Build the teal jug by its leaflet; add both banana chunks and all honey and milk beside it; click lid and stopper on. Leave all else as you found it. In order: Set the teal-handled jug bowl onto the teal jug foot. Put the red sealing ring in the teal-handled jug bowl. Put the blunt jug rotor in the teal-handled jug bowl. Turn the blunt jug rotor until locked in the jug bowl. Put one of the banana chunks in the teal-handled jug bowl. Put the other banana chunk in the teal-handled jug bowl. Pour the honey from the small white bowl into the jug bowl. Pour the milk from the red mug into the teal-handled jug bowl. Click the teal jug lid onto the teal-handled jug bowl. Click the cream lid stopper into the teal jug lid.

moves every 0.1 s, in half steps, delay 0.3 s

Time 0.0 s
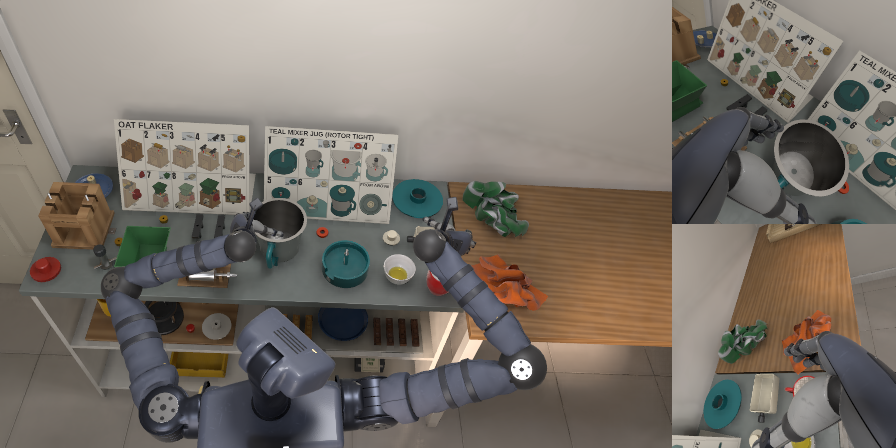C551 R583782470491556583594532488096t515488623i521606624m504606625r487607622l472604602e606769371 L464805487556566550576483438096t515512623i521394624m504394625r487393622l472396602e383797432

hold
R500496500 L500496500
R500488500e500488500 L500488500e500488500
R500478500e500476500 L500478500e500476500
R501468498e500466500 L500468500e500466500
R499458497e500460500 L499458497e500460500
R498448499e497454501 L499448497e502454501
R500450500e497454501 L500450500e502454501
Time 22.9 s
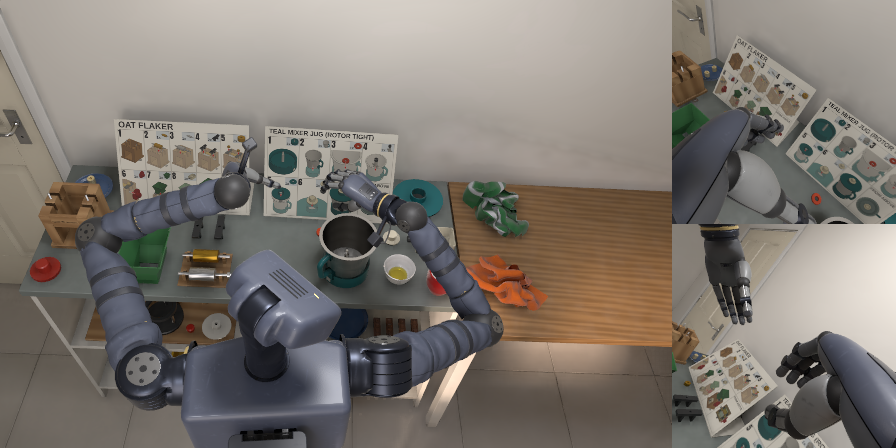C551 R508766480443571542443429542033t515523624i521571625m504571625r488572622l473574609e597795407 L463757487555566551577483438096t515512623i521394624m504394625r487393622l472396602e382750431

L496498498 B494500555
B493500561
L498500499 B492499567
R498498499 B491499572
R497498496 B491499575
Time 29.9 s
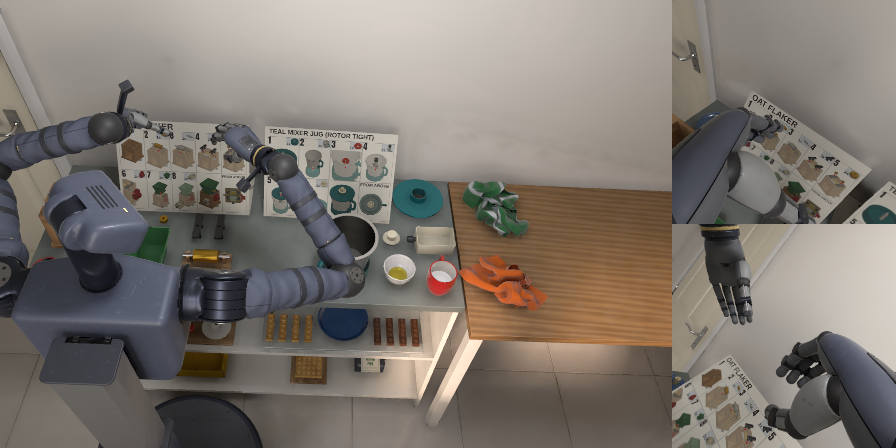C551 R437766520447571547448429548033t515523624i521571625m504571625r488572622l473574609e519795437 L393757531560566545570483431096t515512623i521394624m504394625r487393622l472396602e308750484

R497500501
hold
hold
hold
Rt500499500i500502501
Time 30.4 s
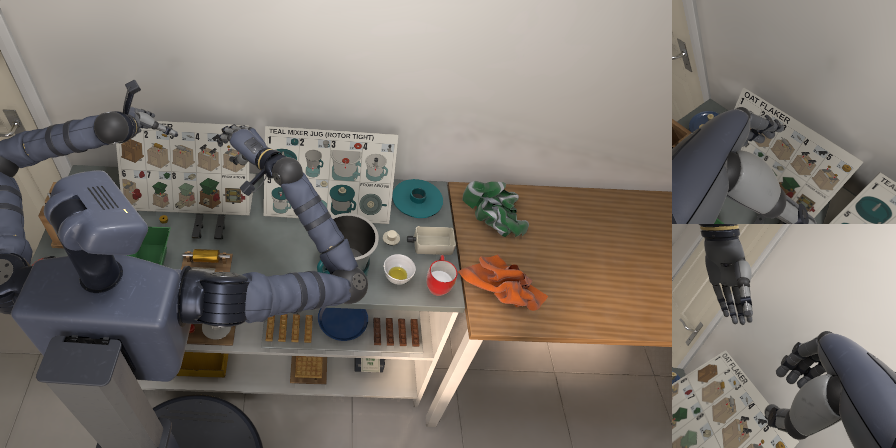C551 R440766519449571549449429549033t515523624i521571625m504571625r488572622l473574609e520795434 L396757531562566543568483429096t515512623i521394624m504394625r487393622l472396602e310750486

Rt500492501i499510502m501492496r500495498l500499500
Rt500479502i497522502m501476477r501478485l503485496
Rt500471499i495528498m502475462r502468464l506469480
Rt500475497i496522496m499485460r502477455l506469462
Rt500485497m500494477r501492464l502483460
Ri498505498m501498492r500500485l500497473
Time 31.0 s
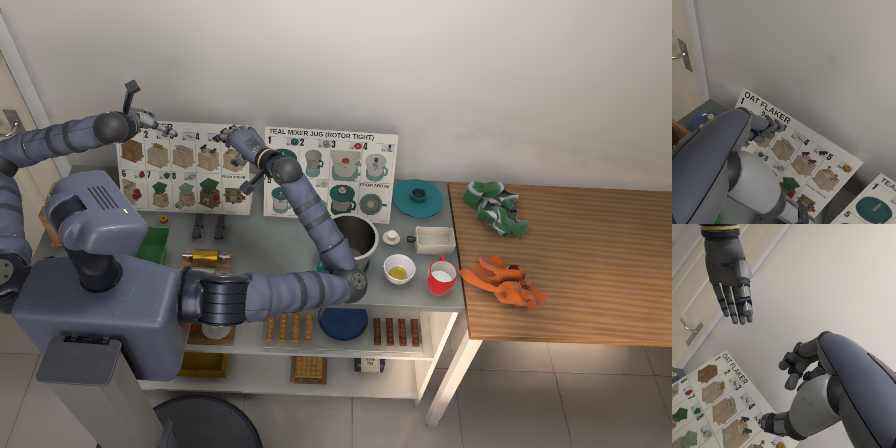C551 R440766519449571549449429549047t515508626i520587628m507553609r488555611l475563607e520795434 L396757531562566543568483429096t515512623i521394624m504394625r487393622l472396602e310750486

Rm501500495r500500496l500500491
Rr500500498l501500498
Rl501500498
hold
Rr500501499
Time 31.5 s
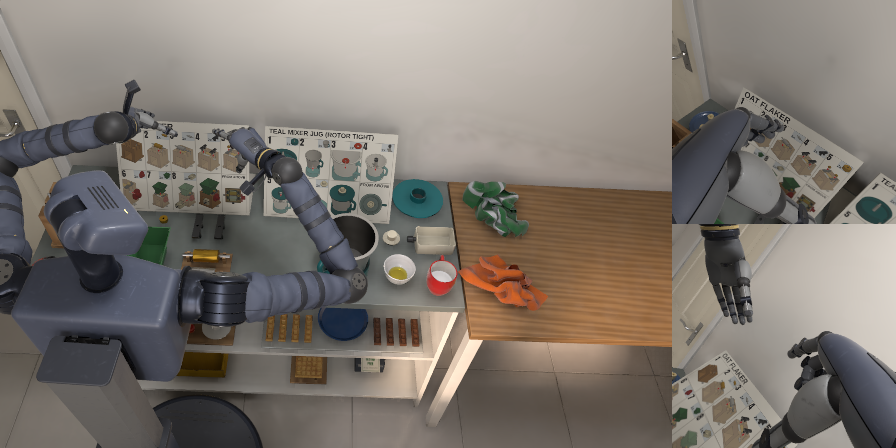C551 R440766519449571549449429549071t515488623i515605623m506543576r490539569l478538562e520795434 L396757531562566543568483429096t515512623i521394624m504394625r487393622l472396602e310750486

Rr500501499
hold
hold
Rr500500499
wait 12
R504506506497504501500t500504501i500490502
R509516513496510500500t500512502i500482498
R518526522495516502500i500483495
R526532529492524503500t500511499i500486485
R533540532491530504500t500509494i501490486
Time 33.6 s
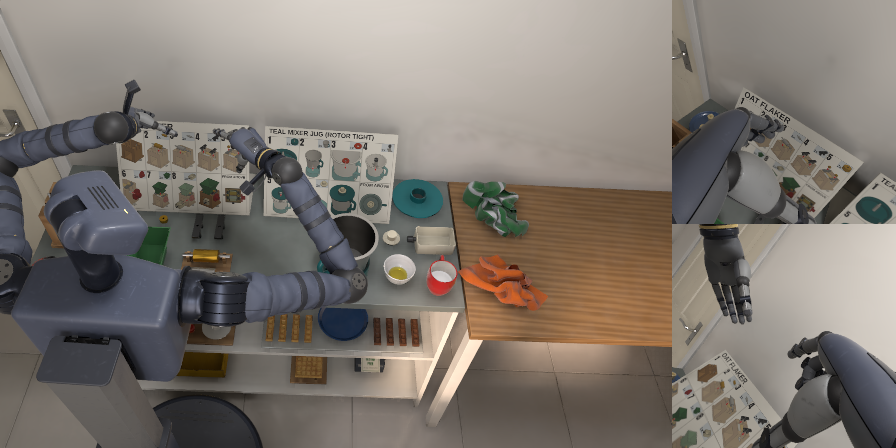C551 R440767519449571549449430550069t515489623i515603624m506544574r490540566l479539560e520795434 L396757531562566543568483429096t515512623i521394624m504394625r487393622l472396602e310750486

R537546534495534506500t500510489i500497492
R540548536497534505500t500511484i500499497
R540550536499534506500t501514495i501492497m500500499r500500499l500501499
R539552533500536509500t499498502i500499499m500499500r500501500l500501500
R541554529500536509500t500500496m500500501
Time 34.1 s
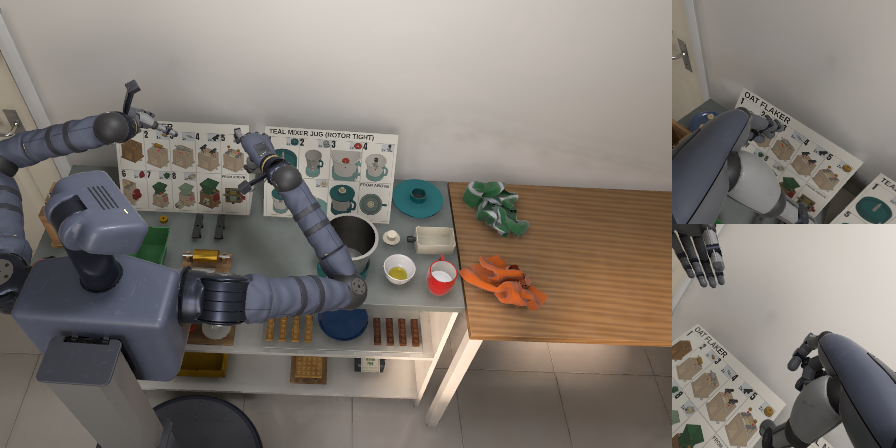C551 R449777528459573555466432565038t516508619i516578609m506544574r490540566l479539560e519798431 L396757531562566543568483429096t515512623i521394624m504394625r487393622l472396602e310750486

R542554528497536510500
R543554526497536510500l500499500
R542556523495534511500
R541558520492534512500m500500499r500499500
R540556518490534511500
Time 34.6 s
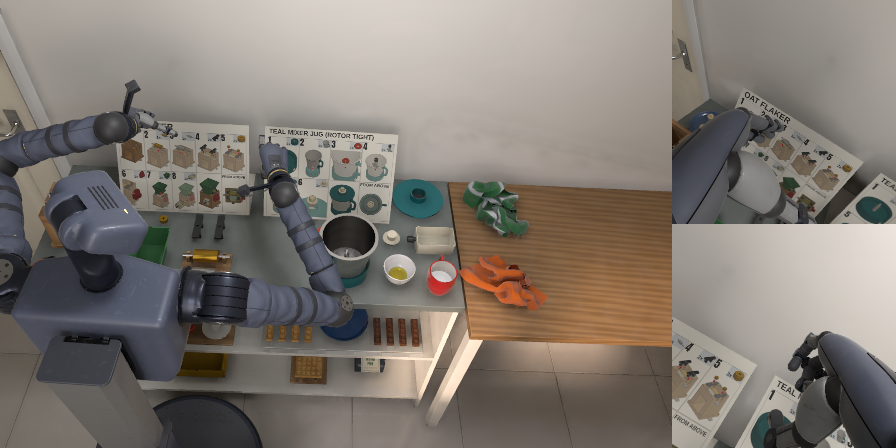C551 R461791537473571565495431573030t516516609i516578608m506544575r490541566l479540560e511813427 L396757531562566543568483429096t515512623i521394624m504394625r487393622l472396602e310750486

R539556515488532510500
R539554511486532511500
R538552508485532513500
R538552505483530512500
R537552503479528510500
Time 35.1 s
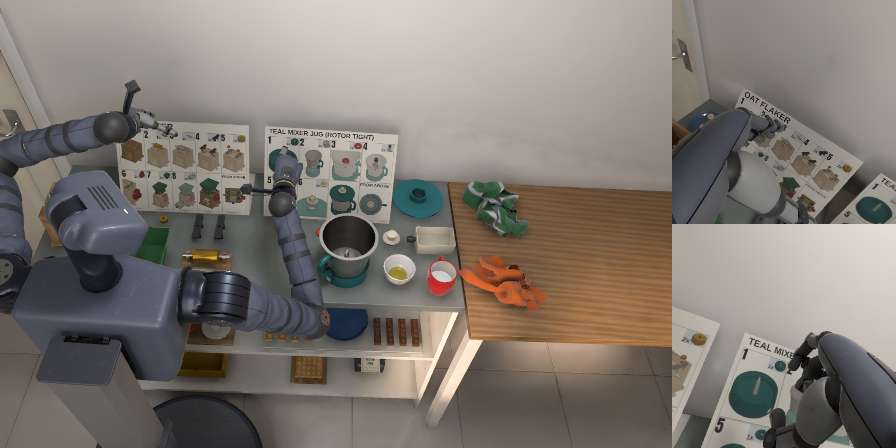C551 R473807542486574566525438575030t516516607i516578608m506544574r490540566l478539560e496827426 L396757531561566543568483429096t515512623i521394624m504394625r487393622l472396602e310750486

R536548500478528509500
R533546496479528507500
R532546494479526507500
R530546493476526508500
R531544491477526506500
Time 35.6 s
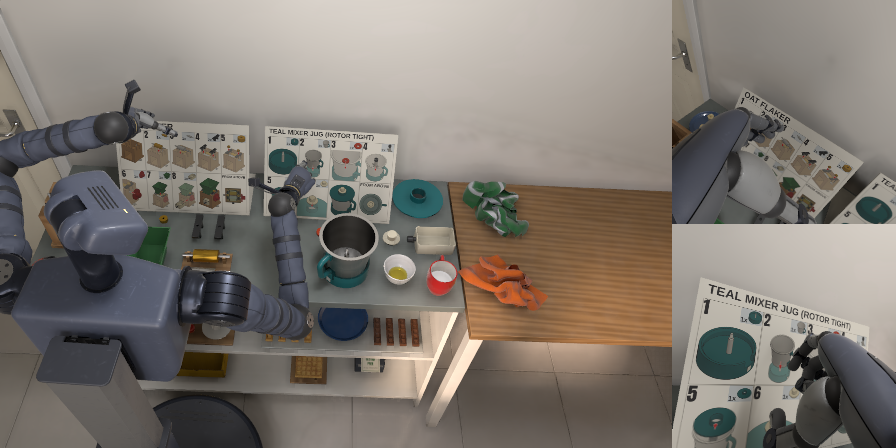C551 R484822543494584554553456573030t516516607i516578608m506544574r490540566l478539560e486832429 L396757531562566543568483429096t515512623i521394624m504394625r487393622l472396602e310750486

R529542490475526505500
R527542487475526505500
R526542484475526505500
R527542482476526504500
R528542480476526504500
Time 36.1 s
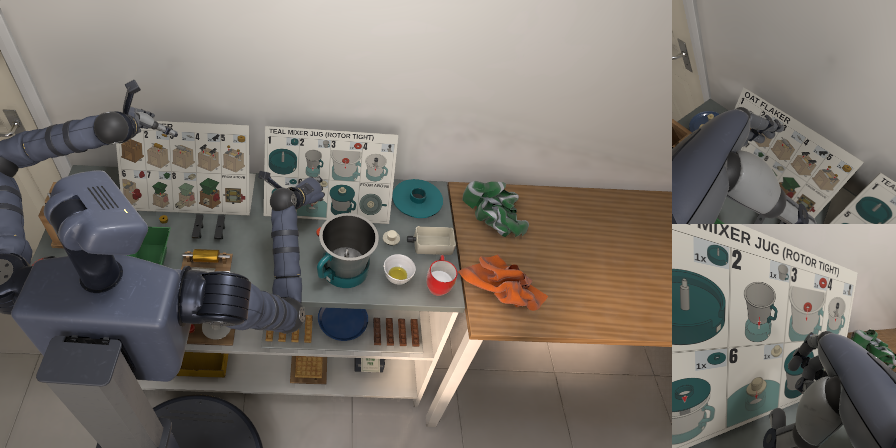C551 R493835540500594535573476564030t516516607i516578608m506544574r490540566l478539560e481832434 L396757531562566543568483429096t515512623i521394624m504394625r487393622l472396602e310750486

R527544478476528504500
R528544476479528503500
R527542473483526503500e500494509
R523538476486524502500e501496507
R518528482490518502500
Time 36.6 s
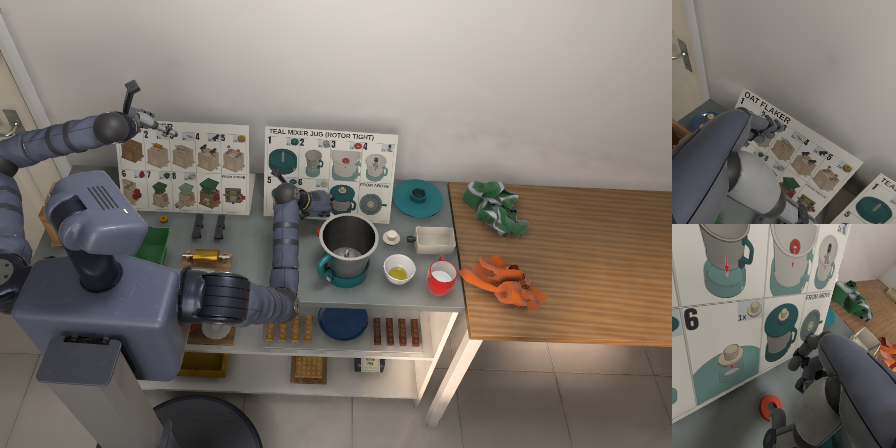C551 R501848534501599513588493547030t516516607i516578608m506544574r490540566l478539560e478830440 L396757531562566543568483429096t515512623i521394624m504394625r487393622l472396602e310750486

R511518487495512502500
hold
hold
R500500500498500499500
hold
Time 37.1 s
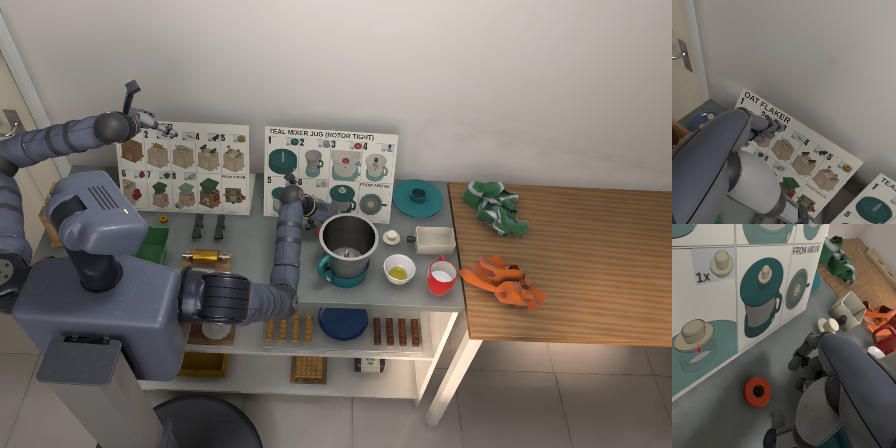C551 R506857528500600501595500530030t516516607i516578608m506544574r490540566l478539560e477830442 L396757531561566543568483429096t515512623i521394624m504394625r487393622l472396602e310750486

hold
R498508504
R496520509
R496534512
R496544512
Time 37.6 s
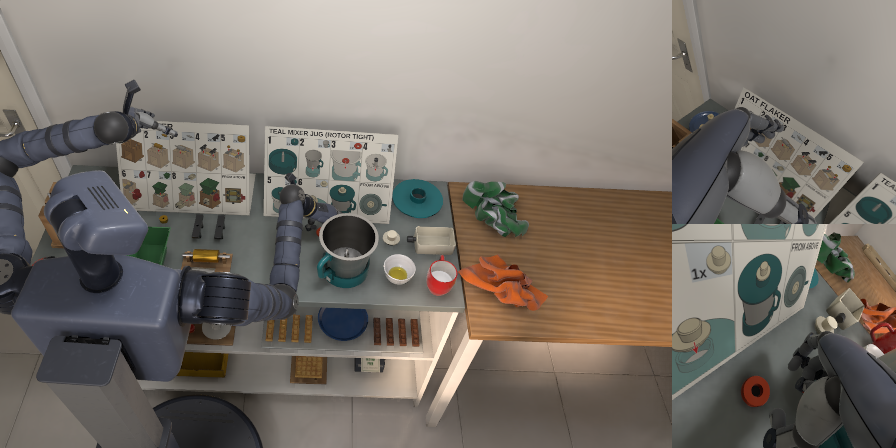C551 R506857528500600500596500528030t516516607i516578608m506544574r490540566l478539560e477829442 L396757531562566543568483429096t515512623i521394624m504394625r487393622l472396602e310750486

R498544508
R499536502
R500524500502500501500
R500512500
hold
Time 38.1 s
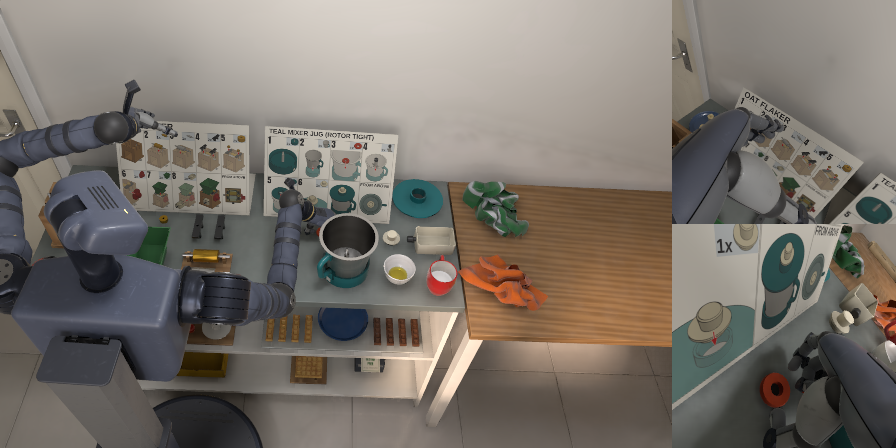C551 R506867530500600500596500529030t516516607i516578608m506544574r490540566l478539560e475830443 L396757531562566543568483429096t515512623i521394624m504394625r487393622l472396602e310750486

hold
Rt501503500i501496500
Rt501505499i501495500
Ri501495500
Rt500504500i500495500
Ri500495500
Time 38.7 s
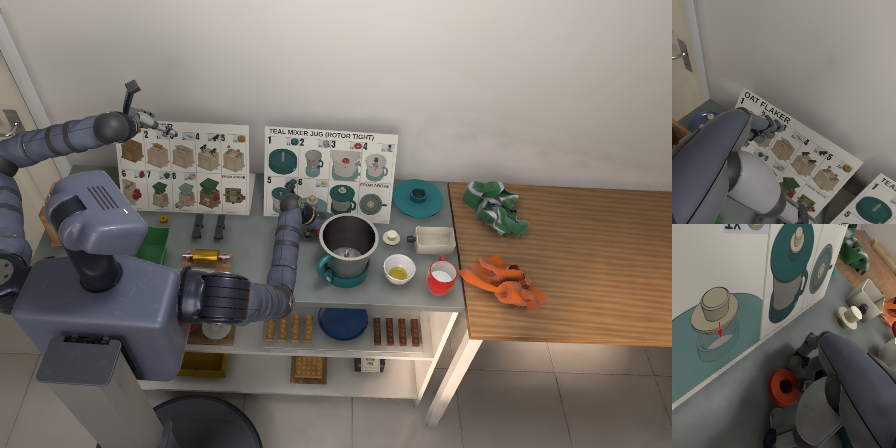C551 R506870530500600500596500529029t516516607i516577608m506544574r490540566l478539560e474830442 L396757531562566543568483429096t515512623i521394624m504394625r487393622l472396602e310750486

Rt500498500i500499500
Rt500500499i500498499m500500499r500501499l500501499
Rt500502499i500497498m500500497r500500497l501500497
Rl501501497
Rt500504499i500496499m500500497r500500497
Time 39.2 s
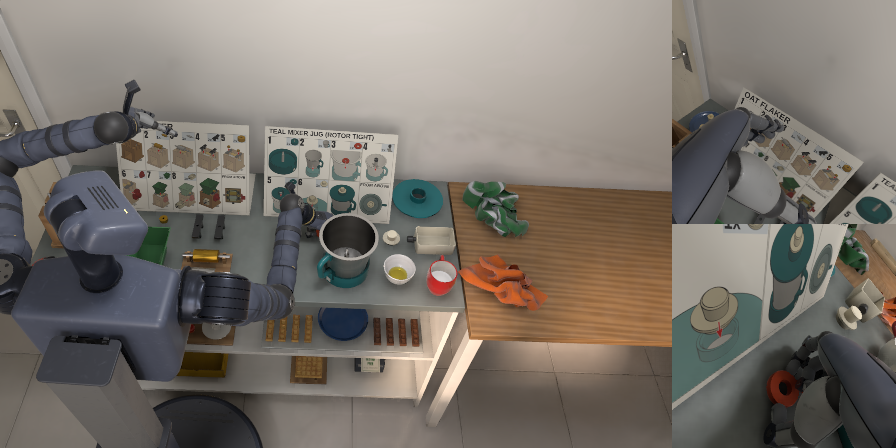C551 R506870530500600500596500529022t516520607i517571608m506544574r490540566l478539560e474830442 L396757531562566543568483429096t515512623i521394624m504394625r487393622l472396602e310750486

Rm500500497r500500497l501500498
Rm500500497r500500497l500500498
Rm500500497r500500497l500500498
hold
Rm500500497r500501498l500501498
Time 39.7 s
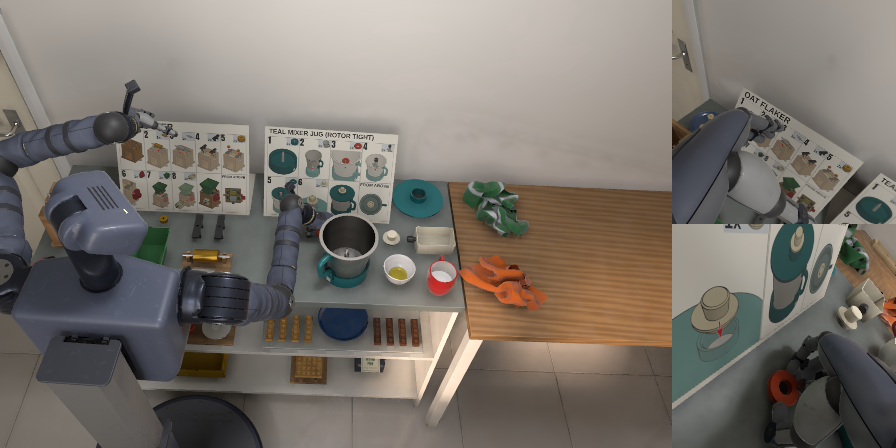C551 R506870530500600500596500529020t516522606i517571607m506544570r490540562l479540556e474830442 L396757531562566543568483429096t515512623i521394624m504394625r487393622l472396602e310750486

hold
hold
Rm500501499r500501499l500501499
R500494500
R500484500
R502474501500498500500
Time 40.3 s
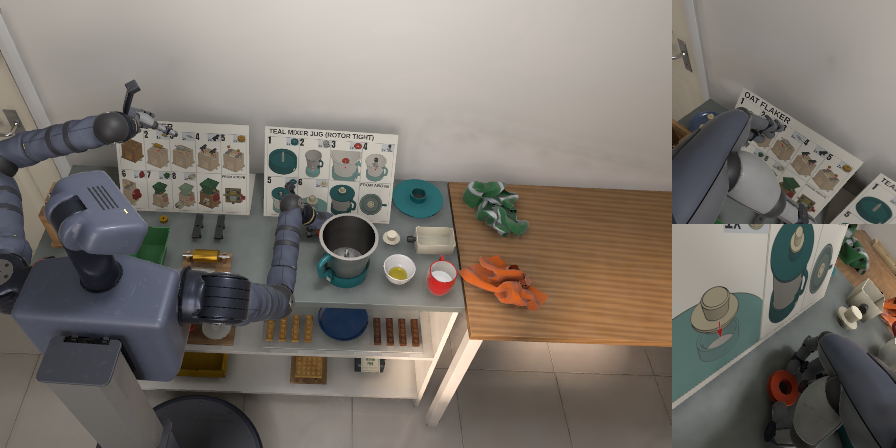C551 R506870530500600500596500529020t517522606i517571607m506544565r490541558l478541553e474830442 L396757531562566543568483429096t515512623i521394624m504394625r487393622l472396602e310750486

R504458504500494500500
R510442512500490500500
R519428521500484500500t500503499i501495499r499501499
R527420527500476500500
R534414526500470500500e546466520
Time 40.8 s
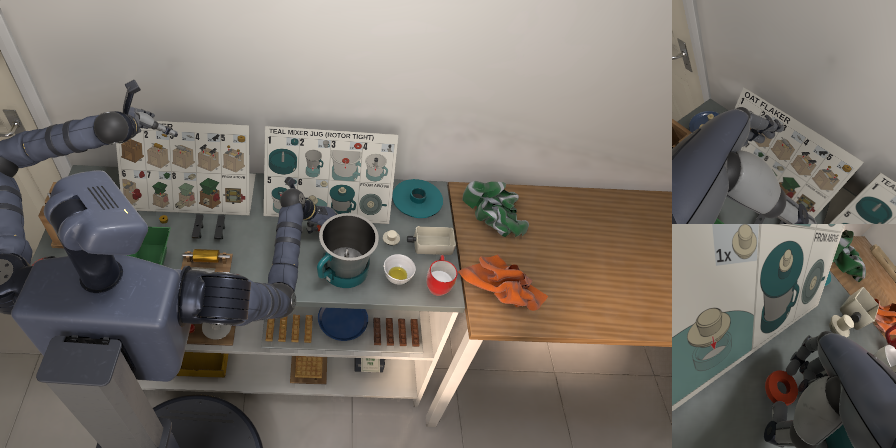C551 R506863531500600500595500532020t517522606i517571607m506545564r490542558l478541552e475829443 L396757531562566543568483429096t515512623i521394624m504394625r487393622l472396602e310750486

R540410518500466500500
R545410504500466500500
R546414489500466500500
R545420469500466500500
R544428452499466502500
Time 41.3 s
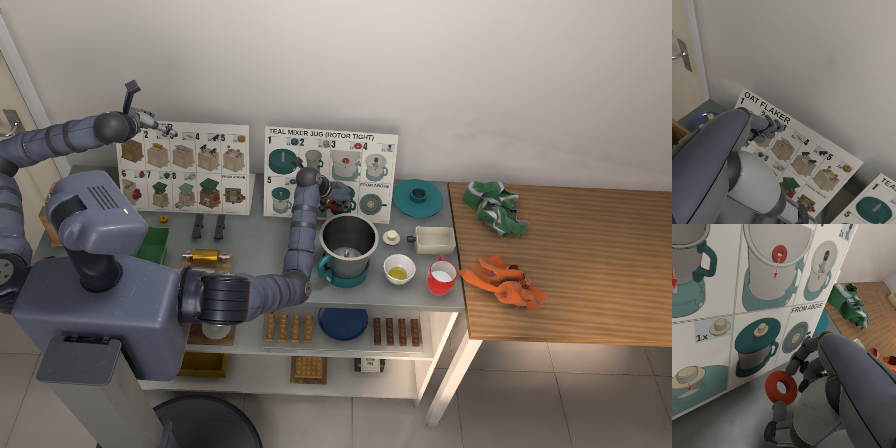C551 R514842537500600500585500553020t517522606i517571608m506545564r490542557l478542552e485822448 L396757531562566543568483429096t515512623i521394624m504394625r487393622l472396602e310750486

R537444434499468502500
R529458419502472501500
R516478410502480501500
R504496406499488502500
R494516410497494501500
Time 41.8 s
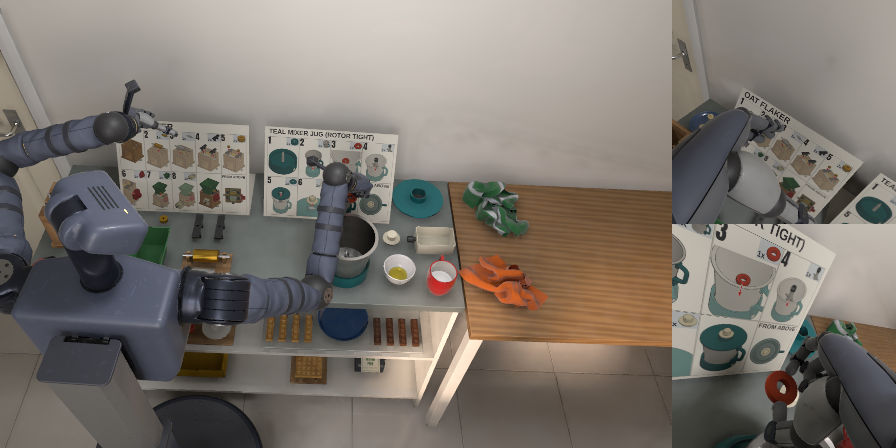C551 R527820524500600500562500579020t517522606i517571608m506545564r490542557l478542552e499816441 L396757531562566543568483429096t515512623i521394624m504394625r487393622l472396602e310750486

R486530417
R484548434
R485558454
R489562477
R496556491
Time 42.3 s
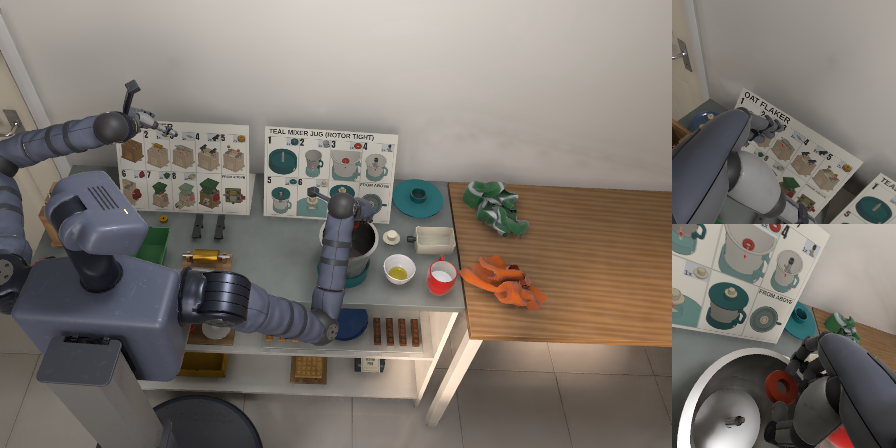C551 R527821502500600500554500584020t517522606i517571608m506545564r490542557l478542552e503823420 L396757531562566543568483429096t515512623i521394624m504394625r487393622l472396602e310750486

R499542497
R500526500
R500514500
hold
hold
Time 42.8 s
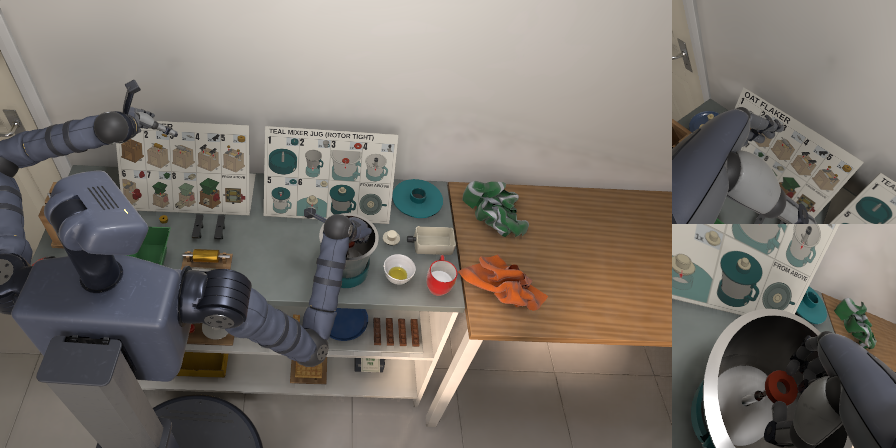C551 R524836496500600500555500584020t517522606i517571608m506545564r490542557l478542552e497830409 L396757531562566543568483429096t515512623i521394624m504394625r487393622l472396602e310750486

hold
R500504500
R500510500
R500518500
R500526500
R500532500
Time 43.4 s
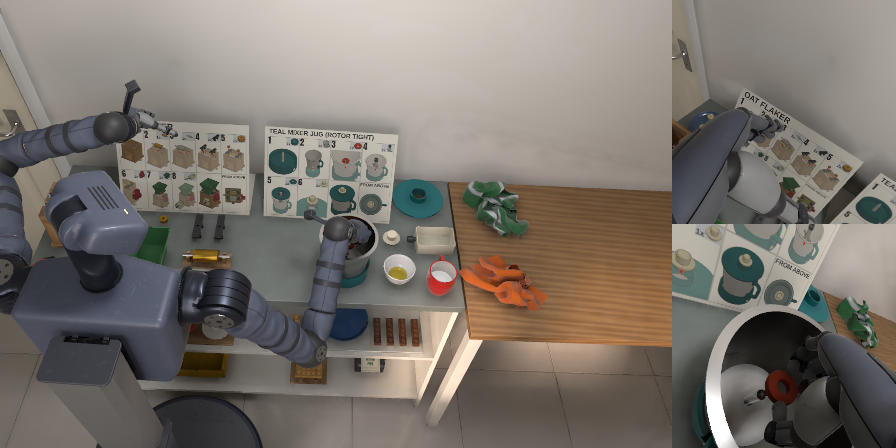C551 R525838496500600500555501584020t517522606i517571608m506545564r490542557l478542552e496831409 L396757531562566543568483429096t515512623i521394624m504394625r487393622l472396602e310750486

R500532500
R500532500
R500528500
R500522500
R500514500t500502500i500496499
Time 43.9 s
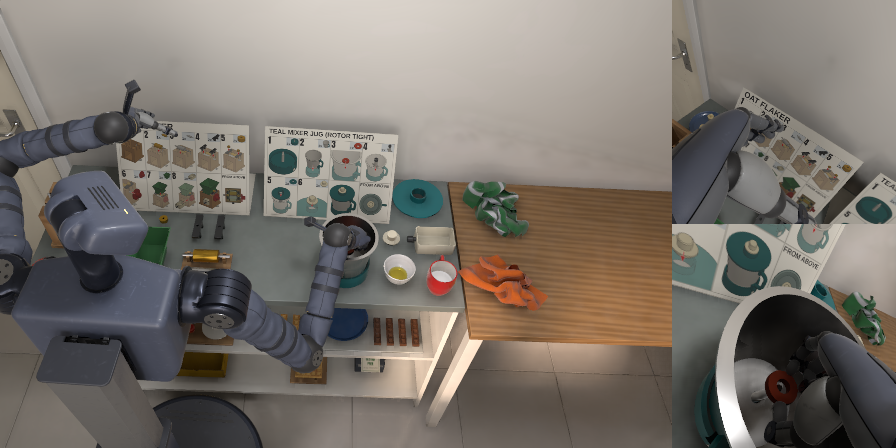C551 R525845496500600500555501584020t517522606i517571608m506545564r490542557l478542552e494832406 L396757531562566543568483429096t515512623i521394624m504394625r487393622l472396602e310750486

R500506500t500501500i500499500
Rt500499500i500501500
Rt500498500i500502500
Rt499496500i500504500
Rt499495500i500505500
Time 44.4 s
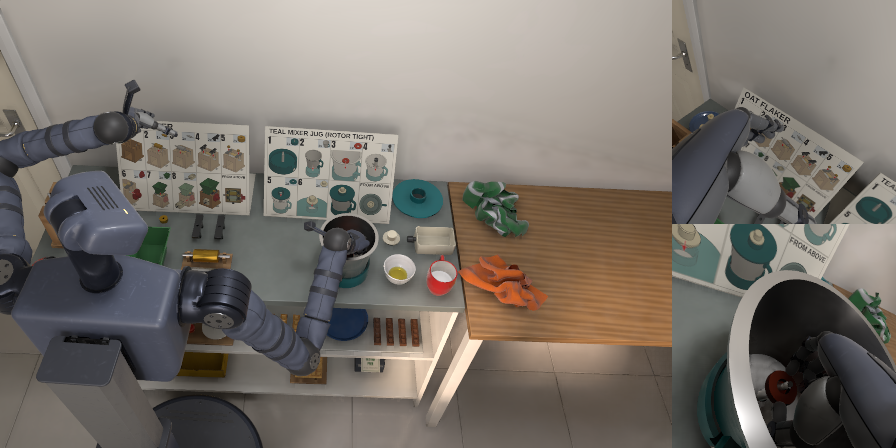C551 R525850496500600500555500584020t517522607i517571608m506545564r490542557l478542552e492833405 L396757531562566543568483429096t515512623i521394624m504394625r487393622l472396602e310750486

Rt499497500i499504500m500499504r500498503l501498502
Rt500499500m500500506r501497504l500499503
Rm500500506r500499506l501498504
Rm500500505l500499505
Rm500499504r500501503
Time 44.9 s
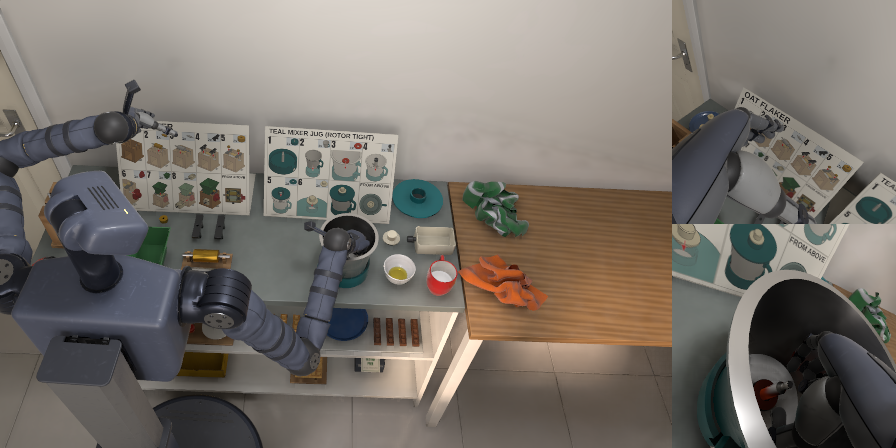C551 R525851496500600500555501584028t516517607i517576608m506544565r490542558l478541552e492833405 L396757531562566543568483429096t515512623i521394624m504394625r487393622l472396602e310750486

Rr500500502l500500502
Rr500500502l501500501
Rl501500501
Rr500500501
hold
R500494500
R500484500
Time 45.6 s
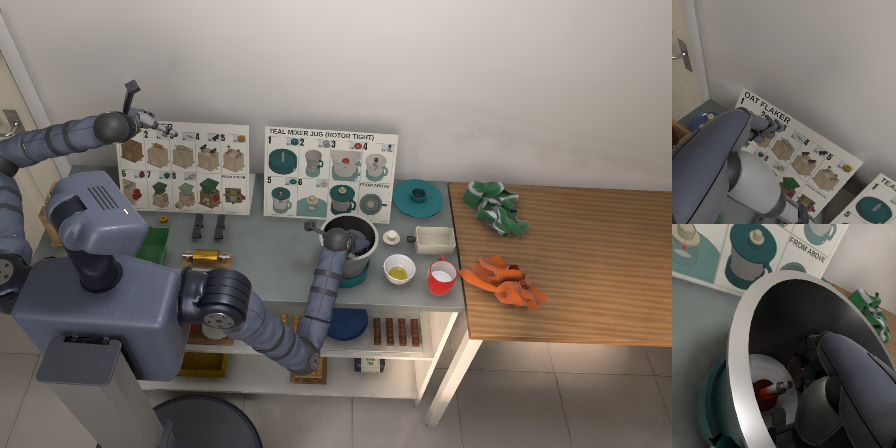C551 R525850496500600500555500584028t516517607i516577608m506543574r490540566l479539559e492833405 L396757531562566543568483429096t515512623i521394624m504394625r487393622l472396602e310750486

R500468500
R498454499
R498436499
R500422500
R500418500
R500424500
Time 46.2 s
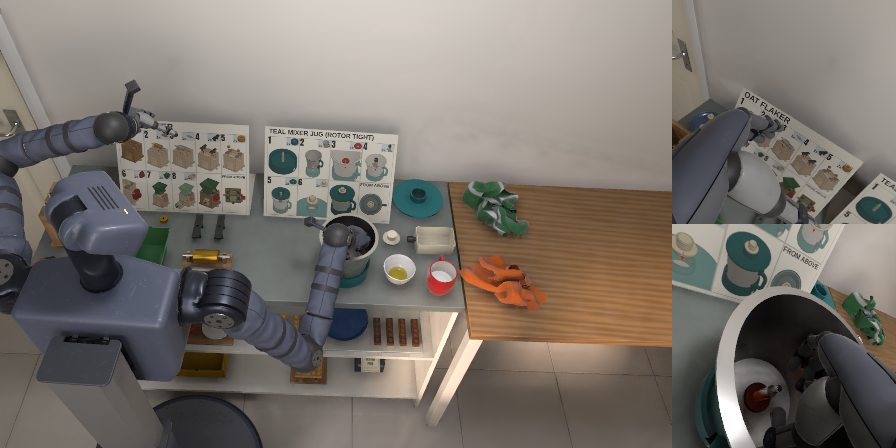C551 R525844496500600500555500584028t516517607i516577608m506543574r490540566l479539559e494832406 L396757531562566543568483429096t515512623i521394624m504394625r487393622l472396602e310750486

R500442500
R500464500
R500484500
R500496500
hold
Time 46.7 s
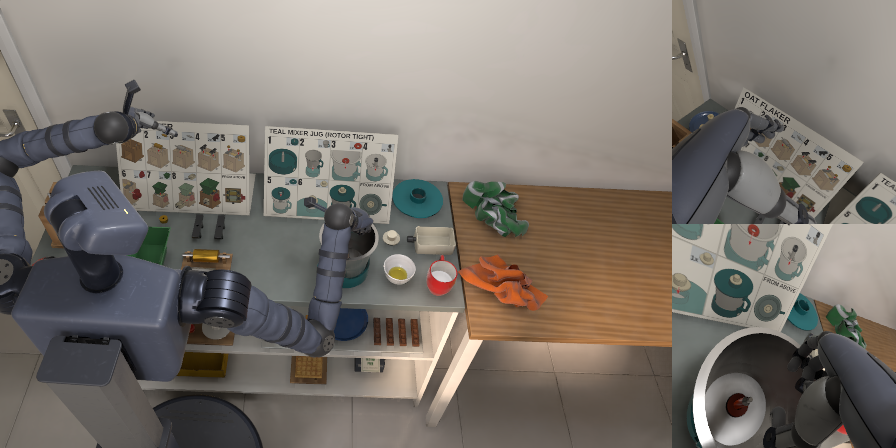C551 R525824496500600500555500584028t516517607i516577608m506543574r490540566l479539559e501826415 L396757531562566543568483429096t515512623i521394624m504394625r487393622l472396602e310750486

hold
Rt500500501i500501501m500500501
Rt502496508i500507510m499501512
Rt502486515i502518516m498512533
Rt499477514i505524512m499542546
Rt500477507i507518505m501555535
Rt499486502i506508501m502544516
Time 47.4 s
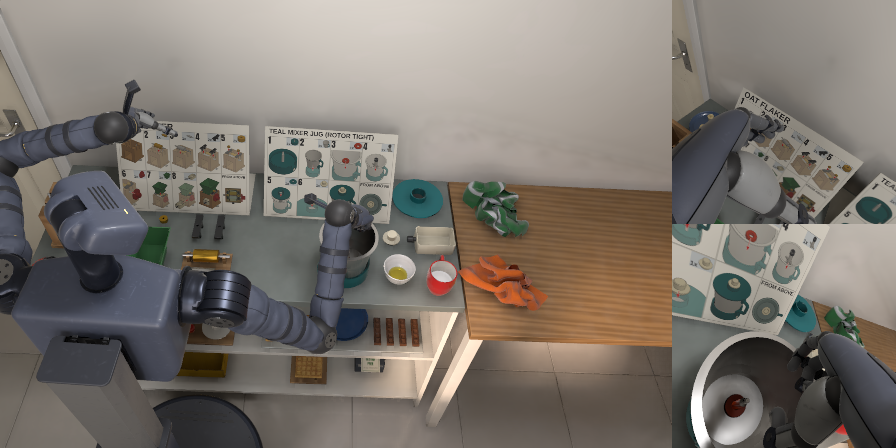C551 R525822496500600500555500584030t516516610i516580612m506543578r490540566l479539559e502825416 L396757531562566543568483429096t515512623i521394624m504394625r487393622l472396602e310750486

Rt499494500i503502500m501525502
Rt498498500
Rm500505499
R495496502500498500500t499509501i500492501m500491500
R484490505500494500500t500516501i500488501m500488500
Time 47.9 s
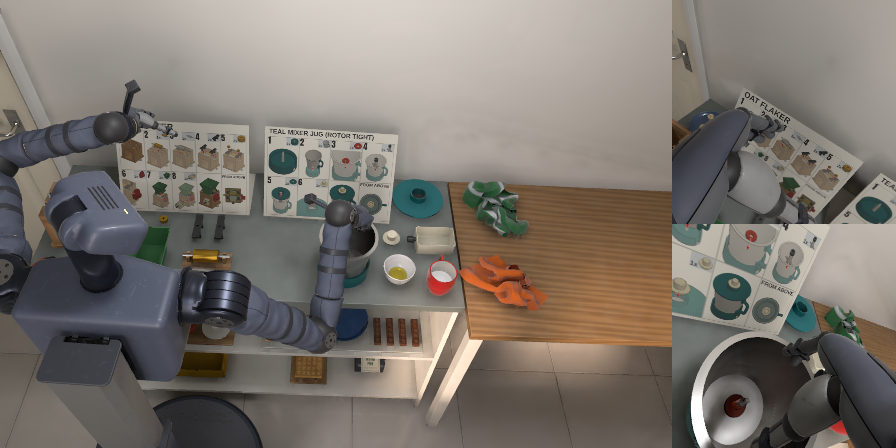C551 R525822496500600500555500584096t516489623i523605624m506601626r490540566l479539559e502825416 L396757531562566543568483429096t515512623i521394624m504394625r487393622l472396602e310750486

R465480512502490501500t500514501m500488500
R445470520502484501500t500511500i500495498m500488500
R429462525504480502500t500512500i501494499m500488500
R420456527510476503500t500511500i500490500m500488500
R413458526515474505500t500504500i500488500m500495500
